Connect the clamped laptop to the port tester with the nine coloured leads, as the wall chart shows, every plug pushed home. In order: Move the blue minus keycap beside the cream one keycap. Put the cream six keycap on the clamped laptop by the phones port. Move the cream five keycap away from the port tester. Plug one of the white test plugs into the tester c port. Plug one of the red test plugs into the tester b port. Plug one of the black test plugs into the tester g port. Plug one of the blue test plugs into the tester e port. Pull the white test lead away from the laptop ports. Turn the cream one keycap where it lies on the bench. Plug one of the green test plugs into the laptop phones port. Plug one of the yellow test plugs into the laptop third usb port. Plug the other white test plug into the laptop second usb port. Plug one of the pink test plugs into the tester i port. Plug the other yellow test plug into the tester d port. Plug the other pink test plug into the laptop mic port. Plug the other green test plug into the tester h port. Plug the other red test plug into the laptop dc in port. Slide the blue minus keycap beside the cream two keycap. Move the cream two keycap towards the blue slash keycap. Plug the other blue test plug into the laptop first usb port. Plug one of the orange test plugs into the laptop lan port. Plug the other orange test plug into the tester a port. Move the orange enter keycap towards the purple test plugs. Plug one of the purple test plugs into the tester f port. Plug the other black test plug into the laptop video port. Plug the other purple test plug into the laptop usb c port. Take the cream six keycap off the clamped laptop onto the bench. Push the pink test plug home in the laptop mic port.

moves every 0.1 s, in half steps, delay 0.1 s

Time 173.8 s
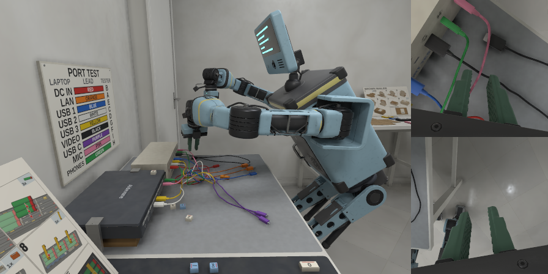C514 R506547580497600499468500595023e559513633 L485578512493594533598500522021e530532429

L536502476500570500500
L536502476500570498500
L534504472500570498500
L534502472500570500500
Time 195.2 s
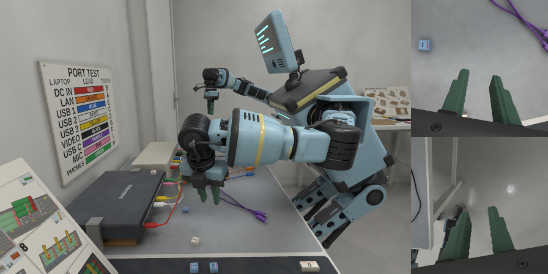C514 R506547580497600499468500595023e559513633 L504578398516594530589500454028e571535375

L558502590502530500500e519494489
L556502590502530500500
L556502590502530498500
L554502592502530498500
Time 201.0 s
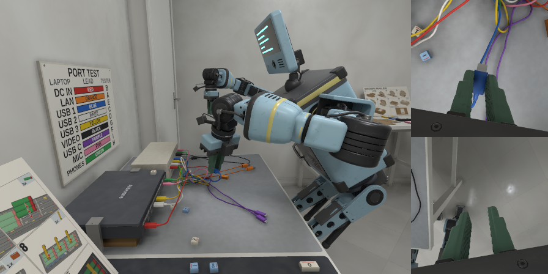C514 R506547580497600499468500595023e559513633 L501569419479594526574498567016e580531371

L434518437500432502500
L434520441498432500500
L432520443498434500500
L432522445498436500500
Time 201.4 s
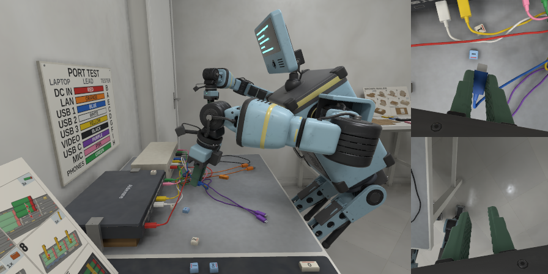C514 R506547580497600499468500595023e559513633 L486573405469594512531498595016e575532373

L431526447498448500500e456498523
L433528451498466502500e456500525
L440530462500484502500e462504523
L452534475
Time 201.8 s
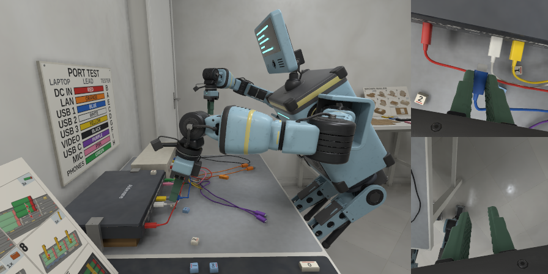C514 R506547580497600499468500595023e559513633 L472579395467594503503498600016e565532378

L467530486
L480524495
hold
L498502500
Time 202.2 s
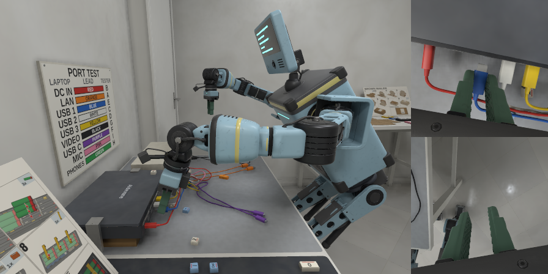C514 R506547580497600499468500595023e559513633 L467584393467594503504498600016e561534381

hold
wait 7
L498502500
L496502500498498500500
L494502498
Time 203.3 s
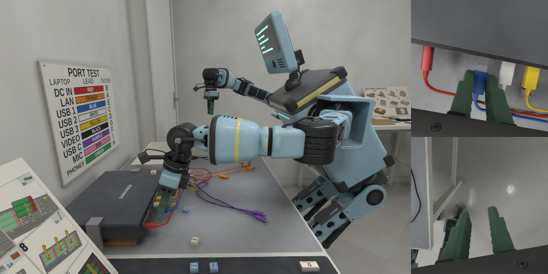C514 R506547580497600499468500595023e559513633 L466584393467594502503499600016e561534382

L494502498500498500500
L492502499500498500500
L490502499
L490500499
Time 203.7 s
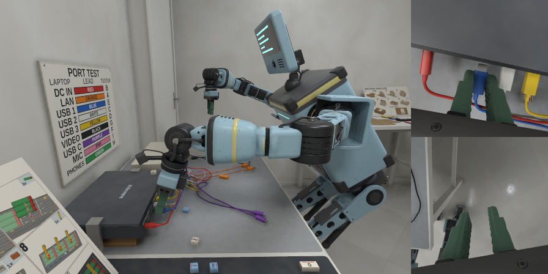C514 R506547580497600499468500595023e559513633 L465584393467594502502499600016e559534383

L488500499
L486502499
L484502499
L482502499
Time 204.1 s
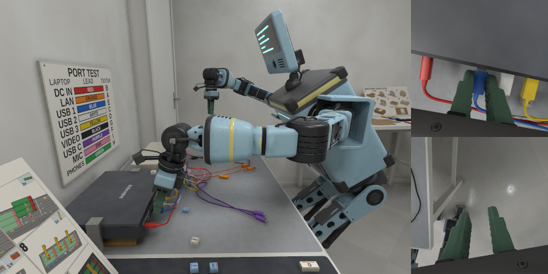C514 R506547580497600499468500595023e559513633 L463584393468595502502499600016e557534384

L480502499
L480502499
hold
hold
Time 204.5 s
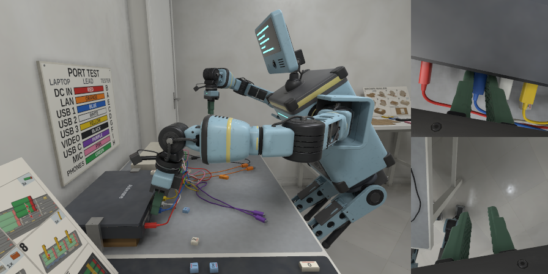C514 R507547580497600499468500595023e559513633 L462584393469595502502499600016e556534386

hold
L492502499
L496502500500500504510
L498502500500500504507
hold
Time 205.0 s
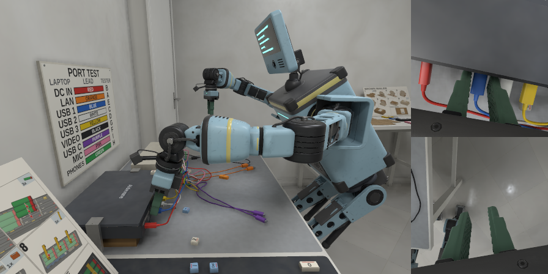C514 R506547580497600499468500595023e559513633 L462584393467594501501499600023e557534385

hold
hold
hold
L498484500
L502470502500502500500
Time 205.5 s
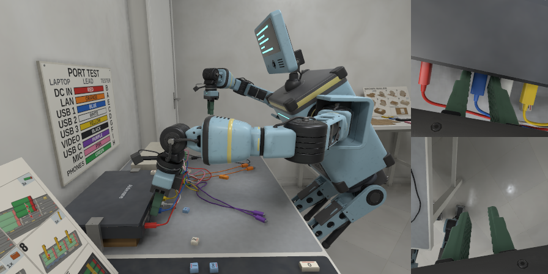C514 R506547580497600499468500595023e559513633 L462583393467594501502499600023e557534385

L519466515500506500500
L542474531500516500500
L557488552500538500500e542492469
L561498572500560498500
